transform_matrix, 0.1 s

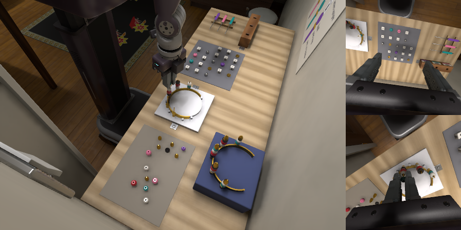R 310 -147 874, -1 0 -100, 34 94 0, 13. L 345 137 1062, 0 0 -100, 0 100 0, 94. Base. Camera 518 -566 1398, -22 49 -84, 90 44 3
right matrix: -0.940 0.341 -0.007 0.310 0.341 0.940 -0.002 -0.147 0.006 -0.004 -1.000 0.874; gripper: 0.013
left matrix: -1.000 0.001 -0.003 0.345 0.001 1.000 -0.004 0.137 0.003 -0.004 -1.000 1.062; gripper: 0.094
base: 0.000 0.000 0.000

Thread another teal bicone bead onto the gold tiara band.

right matrix: -0.940 0.341 -0.007 0.309 0.341 0.940 -0.002 -0.147 0.006 -0.005 -1.000 0.872; gripper: 0.009
base: 0.000 0.000 0.001
